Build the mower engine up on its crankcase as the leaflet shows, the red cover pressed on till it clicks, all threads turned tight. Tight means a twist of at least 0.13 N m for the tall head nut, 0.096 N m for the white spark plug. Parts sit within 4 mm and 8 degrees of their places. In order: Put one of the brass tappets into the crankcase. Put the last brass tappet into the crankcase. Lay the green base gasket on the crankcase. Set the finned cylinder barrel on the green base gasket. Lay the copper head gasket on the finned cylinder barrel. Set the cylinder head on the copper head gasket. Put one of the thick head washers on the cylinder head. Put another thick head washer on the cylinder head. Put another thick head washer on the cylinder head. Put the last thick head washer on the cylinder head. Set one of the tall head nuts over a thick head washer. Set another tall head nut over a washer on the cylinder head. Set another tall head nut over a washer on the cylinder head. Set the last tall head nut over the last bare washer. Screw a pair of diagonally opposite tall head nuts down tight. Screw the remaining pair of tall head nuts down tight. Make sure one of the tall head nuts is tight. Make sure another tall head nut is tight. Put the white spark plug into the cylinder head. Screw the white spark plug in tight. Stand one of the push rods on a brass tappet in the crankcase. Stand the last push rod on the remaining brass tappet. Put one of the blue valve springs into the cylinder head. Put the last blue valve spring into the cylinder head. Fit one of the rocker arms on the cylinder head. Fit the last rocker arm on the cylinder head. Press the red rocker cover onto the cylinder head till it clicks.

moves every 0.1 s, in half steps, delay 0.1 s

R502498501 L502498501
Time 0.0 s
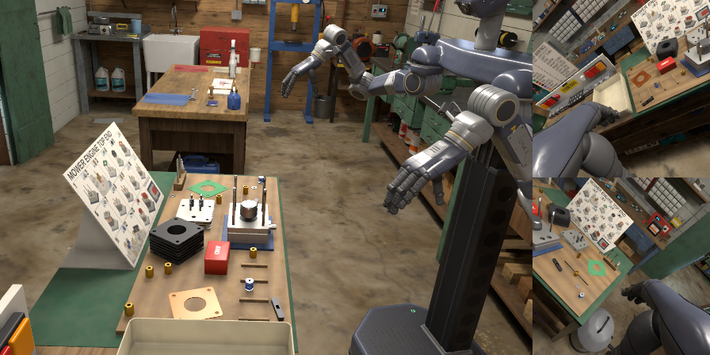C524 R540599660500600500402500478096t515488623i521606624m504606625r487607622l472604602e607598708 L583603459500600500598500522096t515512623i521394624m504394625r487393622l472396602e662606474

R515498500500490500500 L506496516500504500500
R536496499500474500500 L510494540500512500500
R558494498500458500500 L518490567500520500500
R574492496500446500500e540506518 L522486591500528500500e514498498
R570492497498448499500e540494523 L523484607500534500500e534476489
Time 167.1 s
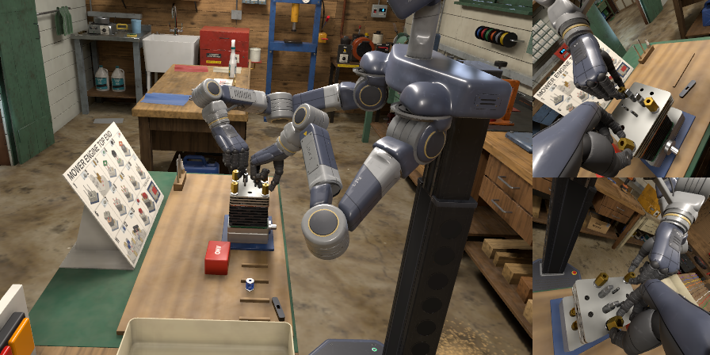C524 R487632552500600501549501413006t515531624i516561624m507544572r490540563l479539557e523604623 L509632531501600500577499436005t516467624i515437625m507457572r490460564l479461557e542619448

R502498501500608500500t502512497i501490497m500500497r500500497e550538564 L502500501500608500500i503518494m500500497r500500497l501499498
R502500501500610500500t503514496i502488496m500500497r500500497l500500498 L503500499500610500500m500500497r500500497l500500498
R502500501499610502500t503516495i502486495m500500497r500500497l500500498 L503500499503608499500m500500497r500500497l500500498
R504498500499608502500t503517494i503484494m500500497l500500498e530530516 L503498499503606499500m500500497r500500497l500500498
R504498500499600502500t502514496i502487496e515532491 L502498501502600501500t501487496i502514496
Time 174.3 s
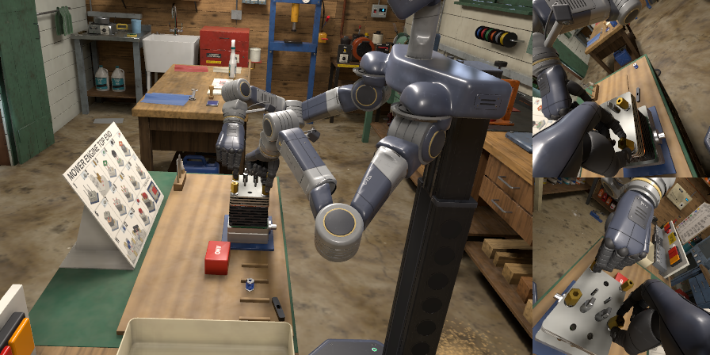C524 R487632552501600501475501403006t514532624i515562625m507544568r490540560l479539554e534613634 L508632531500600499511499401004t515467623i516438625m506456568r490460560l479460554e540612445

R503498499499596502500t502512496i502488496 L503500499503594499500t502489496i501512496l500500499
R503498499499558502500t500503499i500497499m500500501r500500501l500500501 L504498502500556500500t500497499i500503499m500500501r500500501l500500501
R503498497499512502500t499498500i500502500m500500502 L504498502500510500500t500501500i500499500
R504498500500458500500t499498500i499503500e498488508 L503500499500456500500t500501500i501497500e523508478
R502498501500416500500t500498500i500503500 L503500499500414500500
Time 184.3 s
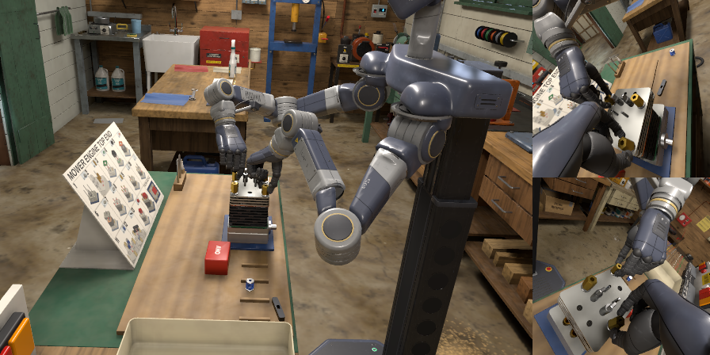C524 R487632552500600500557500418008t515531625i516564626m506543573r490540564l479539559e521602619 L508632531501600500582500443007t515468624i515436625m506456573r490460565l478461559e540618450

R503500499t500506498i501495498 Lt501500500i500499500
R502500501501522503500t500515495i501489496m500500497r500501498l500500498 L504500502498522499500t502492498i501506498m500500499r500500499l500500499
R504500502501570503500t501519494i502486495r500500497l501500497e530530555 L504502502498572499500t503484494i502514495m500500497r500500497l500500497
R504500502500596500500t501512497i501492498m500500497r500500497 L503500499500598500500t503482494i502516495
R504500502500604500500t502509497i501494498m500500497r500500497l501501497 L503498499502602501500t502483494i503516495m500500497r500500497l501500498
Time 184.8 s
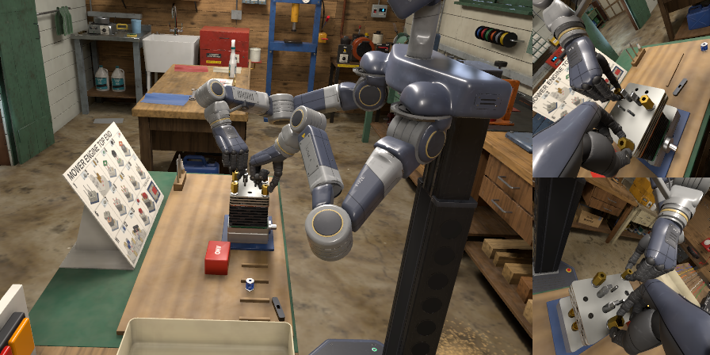C524 R487632552500600501547501412006t515531624i516562625m506544572r490540563l479539557e525606625 L509633531500600499575499434004t515466623i515438624m506456571r491460563l479461557e543617445

R503500499500606500500t502512496i501491497m500500497r500500497e549534557 L502498501502604501500m500500497r499500497l501499498
R503500499499606502500t503514496i502488496m500500497r500500497l500500498 L502500501500606500500i503517494m500500497l500499498
R504500500499606502500t503516495i502487496m500500497r500501497l500500498 L502500501500608500500m500500497r500500497l500500498
R504500500500604500500t503518494i502485495m500500497l500500498e523538497 L504498502500606500500m500500497l500500498
R503498499499584502500t502510498i501492498m500500499r500500499l500500499 L504498500503584499500t500491497i501509497m500500499r500500499l500500499
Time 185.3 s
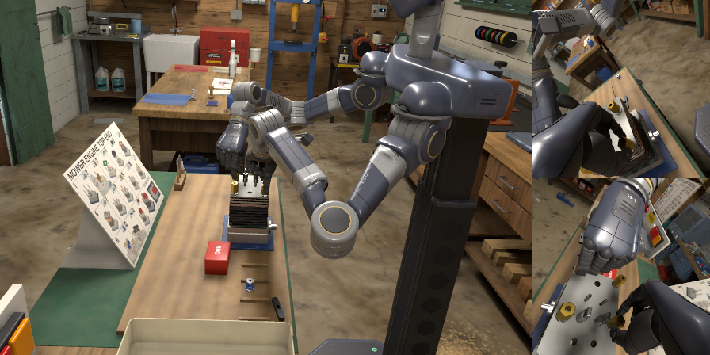C524 R487633552500600500450501413006t515532624i516562625m506544567r490541559l479540553e536615634 L508632531500600499485499401004t516466624i516439625m506456567r490460559l479460554e537611448

R501498498499546502500t500499500i500499500m500500502r500499501l500500501 L504498500503544499500t500499500i500501500m500500502r500500501l500500501
Rt499498500i500502500 L504498500500514500500t500501500i500498500m500500502
Rt500497500i500503500 Lt500502500i500497500
Rr500500501
Ri500501500 Li500499500
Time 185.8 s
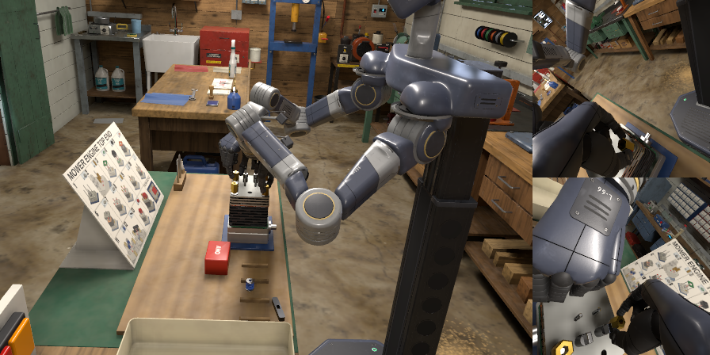C524 R487632552500600500427500432011t515528624i516565625m506544569r490540560l478540554e536617633 L509632531500600500456500410009t515470624i516436625m507456568r490460560l478460554e534610451

Rt500499500m500500502r500500502l500500502 L500500500
Rt500499500i499501500r500501503l501499503 Li500501500
Ri499502500m500500502r500501503
Rm500500502r500501503l501499502
Rm500500502r500500502l500500502 L502500501
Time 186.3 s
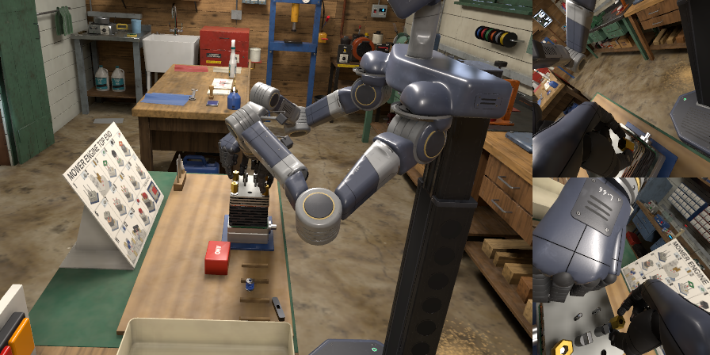C524 R487632552500600500427500432013t515527624i515567625m506544572r490541565l479539558e536617633 L508632531500600500457500410008t515470624i516436625m507456568r490460560l478460554e534610451

Rm500500502r500500502
Rm500500502l500500501
Rm500500502r500499501l500500501
R502498501500496500500 L503498499499496502500
R504500502500462500500 L503498499499460502500
R504500502501420498500 L502500501500420500500t500501500m500500501r500500501l500500501e542520462
R502498501500398500500 L503500499500400500500t500502500i500499500m500500502r500500502l500500502
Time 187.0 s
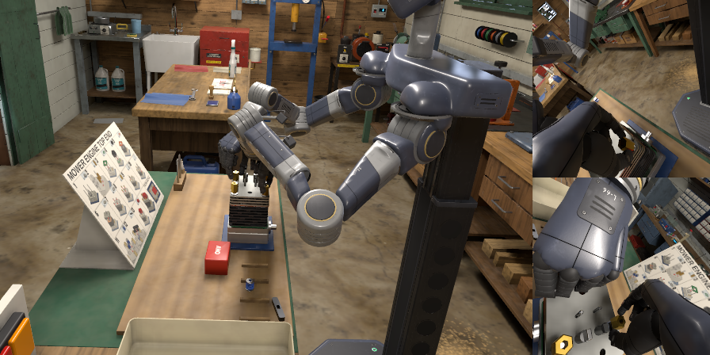C524 R487633552501600501451501413013t515527624i515567625m506543574r490540566l478539559e535615634 L508633531500600499486499401009t515470624i516436625m507456568r490460560l478460554e538612447

R501496498498392499500 L503498499500394500500
R501498498498392499500 L502498501502392501500l501500501e527522493
R500498500499394502500t500502500 L502500501502394501500t500499501i499499501m500500505r500500505l501501504e510536522
R502498501499394502500t500505500i500496500 L502498501500394500500t500496501i499502501
R502498501500394500500 L504498502500394500500i500504500
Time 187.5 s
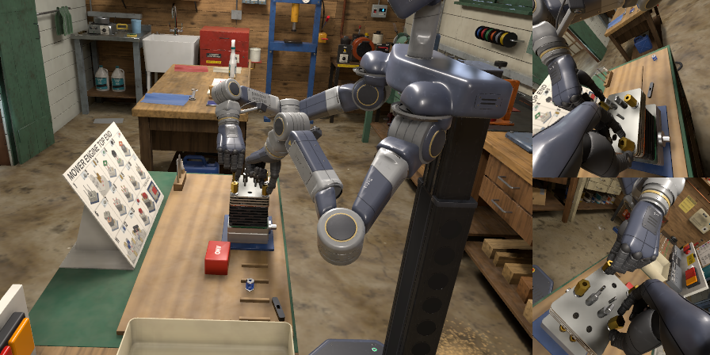C524 R487632552500600501540501408012t515528624i515567625m506543574r490540566l478539559e523605623 L508633531500600500570500428010t515471624i515434626m507457572r491460565l479461558e543619447

R502498501500426500500t500504500i500496500 L502498501499426502500t500497499i500503499
R503500499500474500500t501500500 Lt501491497i501508497m500500499r500499499l500500499
R504500500500528500500t501505498i501496499 L504500502498526499500t502483494i502514495m500500497r500500497l500500497
R504500502502576501500t501512496i502490497m500500497r500500497l501501498e532532556 L504500502498576499500t503478492i503518494
R504500502502600501500t501516495i502487496 L504500502500600500500t503479493m500500497r500500497l501500497
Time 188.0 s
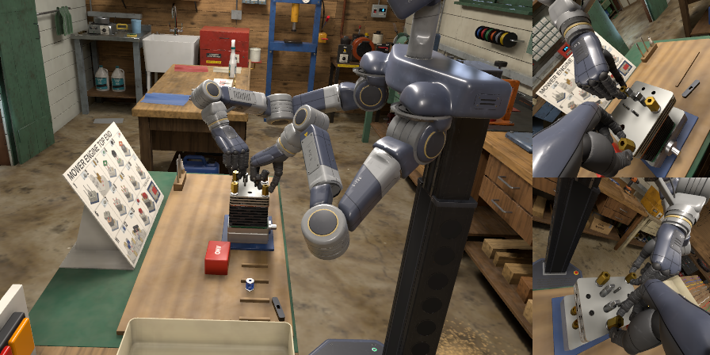C524 R487632552500600500561500421006t515531624i516561625m506544574r490540566l478539559e523605621 L508633531500600500586500448006t514468624i515438625m507456572r491460564l479461558e542619448

R504500502499606502500t502516495i502486495m500500497r500500497l501500497 L504498502500606500500m500500497r500500497
R504500502499610502500t504518494i502485494m500500497r500500497l500500498e551540556 L504498502500608500500m500500497l501499498
R504500502500610500500m500500497r500500497l500500498 L504500502502608501500m500500497r499500497l500500498
R504500500499608502500m500500497r500500497l500500498 L504500502502608501500
R504498500499606502500t504516495 L504498500500606500500t503482494i503517494m500500498r500500498l500500498
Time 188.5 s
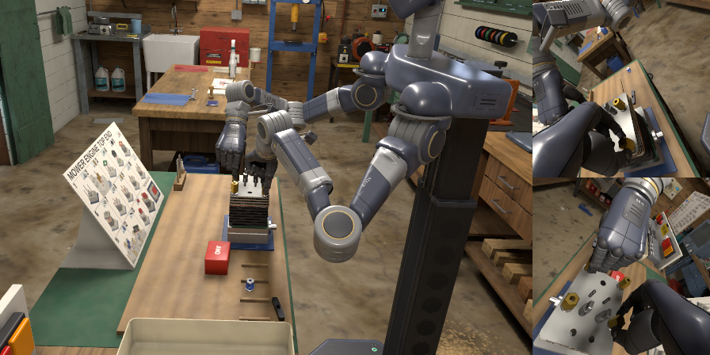C524 R487633552501600501465501406004t514533624i516561624m506544569r491540560l479540555e535614634 L508633531500600500502500400005t515467624i515438625m507456568r490460560l479461554e539614447

R503498499497578501500t502508498i501493498r500500499 L504498500500578500500t501491498i501508498m500500499r500500499l500500499
R503498499499536502500t500499500i500499500m500500501r500500501l500500501e498498499 L504498500500536500500t500501500i500501500m500500501r500500501l500500501
R504498500502482501500t500499500i500502500m500500502 L504498500500482500500t500501500i500498500
R504500500502432501500t500498500i500503500 L503500499500432500500t500502500i500497500l501500501e536518468
R503500499500404500500t500498500 L503500499500402500500t500502500i500497500
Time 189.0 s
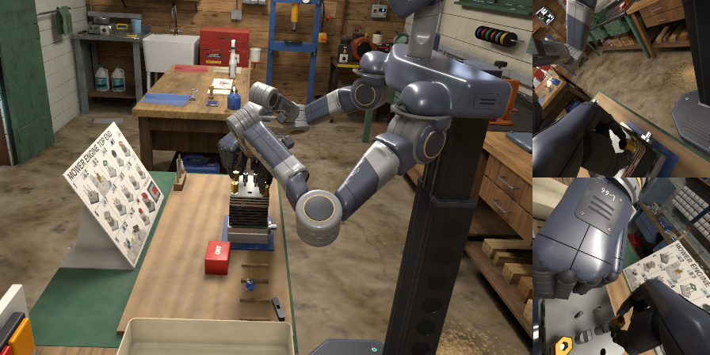C524 R487633552501600501439501421007t514532624i515563625m507544569r491540560l479540555e535614635 L508633532500600500471500404009t514470625i515437625m507456568r490460560l479461554e538613448

R500498500498394499500 L503500499500392500500m500500501r500500501
R500498500498392499500 L502498501500392500500t501502500m500500502r500500502l500500502
R500498500497394501500 L502498501500394500500m500501503r500499504l500501502
R502498501499394502500t502504501i500498501m500500505r499501506l500499504 L502498501500396500500t501495500i500504500m499500505r500499505l500500505
R503498499500396500500e448448430 L502498501500396500500
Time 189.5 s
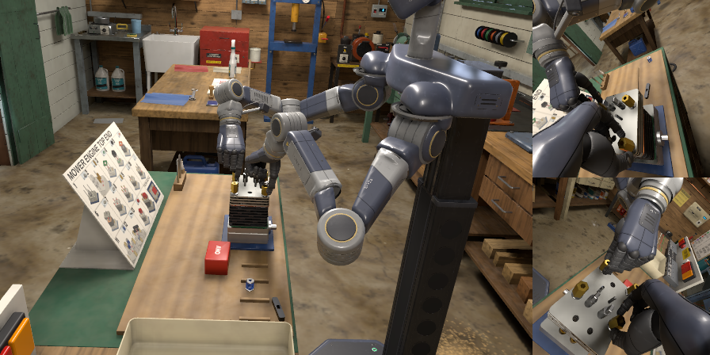C524 R487633552500600500543500410008t514531624i516564625m507544571r490540562l478539556e524606624 L508633531501600500573499431011t515471625i515435625m507457572r490460564l479461557e543618446

R503498499500414500500t501503500i500496500 L502498501499412502500i500505500
R503498499500456500500t500505499i500497499r500500501 L502498501499456502500t500495499i500504499
R503500499500506500500t500512496i501490496m500500498r500500498l501501498 L504500502500506500500t501488496i501511496m500500498r500500497l500500498
R503500499502556501500t500518494i502485495m500500497r500500497 L504502502498558499500t502480493i503516494m500500497e529494460
R504500502502592501500t500517494i502487495m500500497r500500497l501501497 L503500499498592499500i503516494m500500497r500500497l501500497
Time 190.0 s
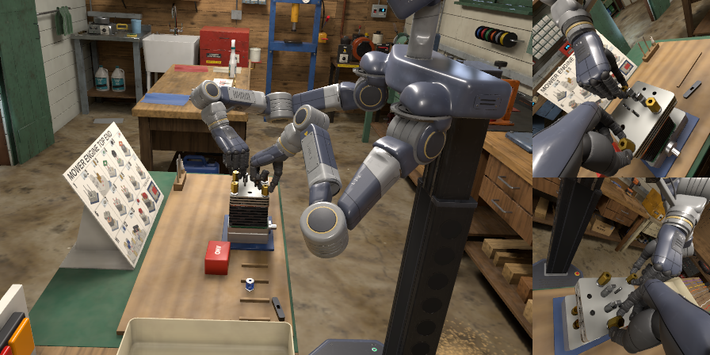C524 R487633552501600500566500425005t516532625i516561625m507544573r490540565l479539558e521603620 L508633531500600500589500454005t515467624i516439625m506456573r490459564l479461559e541617448

R504500502499604502500t501512496i501492497m500500497r500500497e550544569 L503498499500602500500t502480493i503517494m500500497r500500497l501499497
R502500501499604502500t503509497i501495498m500500497r500500497l501500498 L502500501502604501500t502481493m500500497
R503498499500604500500t504511497i501492498m500500497r500500497l500500498 L502500501502606501500m500500497r500500497l500500498
R503498499500606500500t504512496i502490497m500500497r500500497l500500498e535522534 L503500499500606500500m500500497r500500497l500500498
R503500499500606500500t504515495i502488496m500500497l500500498e524522515 L502498501500606500500
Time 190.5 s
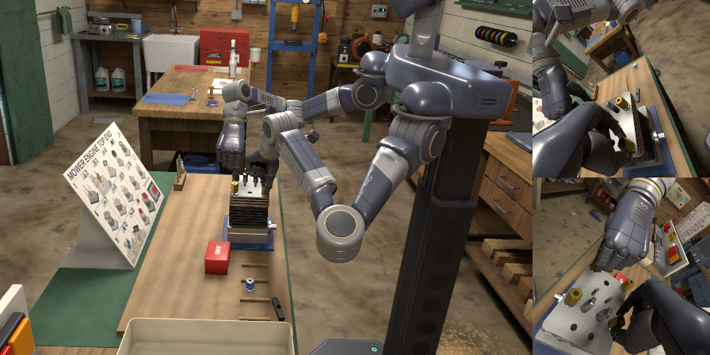C524 R487633552500600501475501403005t514533624i516561625m507544568r490540560l479540554e534613635 L508633531500600500512500401004t515466624i516439625m506456568r491460560l479460555e540613445

R503500499499594502500t503511497i501491497e513534486 L502498501501596498500t501487496i502513496
R503498499499558502500t501503499i500498499m500500501r500500501l500500501 L502498501503558499500t500496499i500504499m500500501r500500501l500500501
R503498499500512500500t500499500i500501500m500500502 L503498499502510501500t500501500i500499500
R503500499503456499500t500498500i500503500 L503500499499456502500t499502500i500498500
R503500499503414499500t500497500i500503500 L503500499497414501500t499503500i500497500
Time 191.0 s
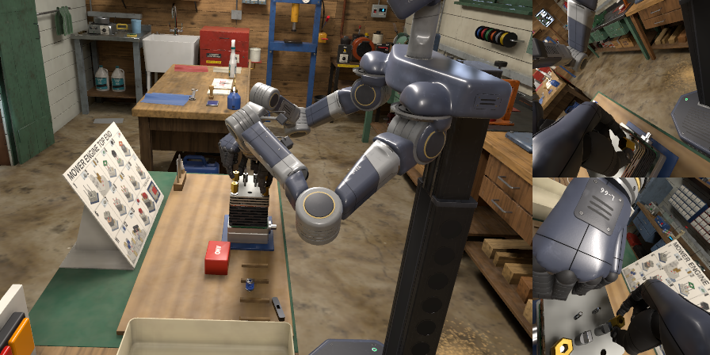C524 R487633552500600500433500426007t514531624i516563625m507544568r490540560l478540554e536617633 L508633531500600500464500407007t516468624i516438625m506456567r491460560l479460554e536611448

R502498501500398500500t500498500 L503500499500398500500i500497500
R502498501498396499500 L503500499500396500500
R502500501498396499500t500498500m500500502r500500501l501500501 L504498502500398500500e524530500
R502500501500396500500t501503500i499501501m499499506r500500506l501499505 L502498501502396501500t500497500i499502500m500501507r499500506l500501505e506534525
R502498501500394500500t501505500i499499501 L502498501500394500500t500496500i499504500
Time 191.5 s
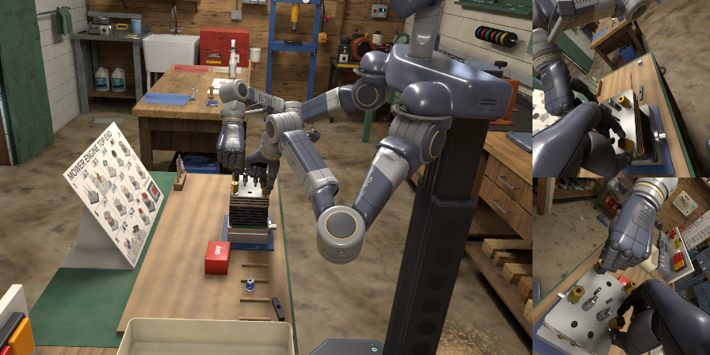C524 R487633552500600501532500405011t514529624i516566625m507544571r490540562l479539556e526608626 L508633531500600500564500423010t515470624i515435625m506456569r490460562l478460556e545618445

R502498501500394500500i500497500 L504498502500396500500i500504500
R501498498500430500500t500499500i500495500l500500501 L502498501499428502500t501497499i501503499r500500501
R503498499500478500500t500504499i501497499 L502500501499476502500t503488497i502510497m500500498r500500498l501500498
R504500500500532500500t500512497i501491497m500500498r500500498l500501498e512510527 L504500502498534499500t503480493i502516494m500500497r500500497
R504500502501580503500t501514496i501490497m500500497r500500497l501500497 L504500502498580499500t503479493i502516494m500500497r500500497l501499497
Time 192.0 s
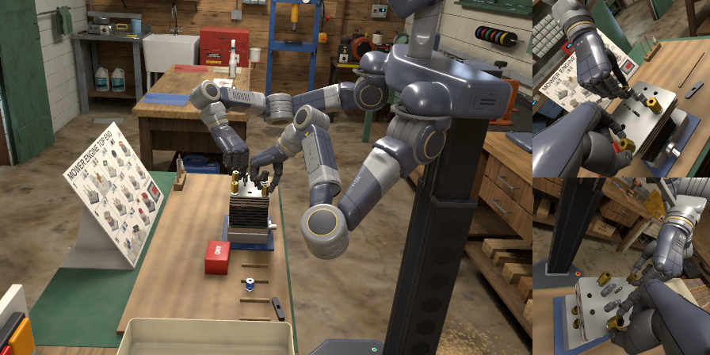C524 R487633552500600500571500430008t515530625i516562625m506543574r490540566l479539559e520603618 L508633531500600501592501460006t514468624i516438625m506457573r490460564l479461558e540619451

R504500502502602501500t502510497i501494498m500500497r500500497l501500497 L502500501498600499500t503480493i503517494m500500497r500500497
R504500502500608500500t503511497i501493498m500500497r500500497l501501498 L502498501500606500500m500500497r500500497l501499498
R502500501499608502500t503513496i501490497m500500497r500500497l501500498e550538554 L502500501502608501500t501481493m500500497r500500497l500500498
R503498499499608502500t503515495i502488496m500500497r500500497l500500498 L502500501502608501500m500500497r500499497l500500498
R504498500499608502500t502516495i502486496m500500497r500500497l500500498 L504498502500608500500
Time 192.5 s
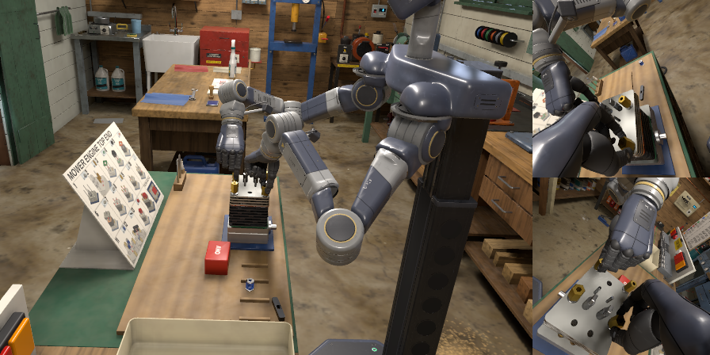C524 R487633552500600501483501401005t515532624i515562625m506543569r490540561l479540555e533613633 L508633531500600500520500402004t516466624i516439625m507457568r490460560l479460555e542615445

R503500499499604502500t502515495 L504498500500604500500t500483494i502516494m500500498r500500498l500500498
R503498499499574502500t501506498i501494498m500500499r500501500 L504498500502574501500t500492498i501507498m500500499r500500499l500500499
R503498499499532502500t500499500i500501500m500500502r500500502l500500501 L504498500500534500500t500501500i501500500m500500501r500500501l500500501e480484515
R503498499500508500500t500498500i500502500 Lt500502500i500498500
R503498499t500498500i500503500 Lt500502500i500497500
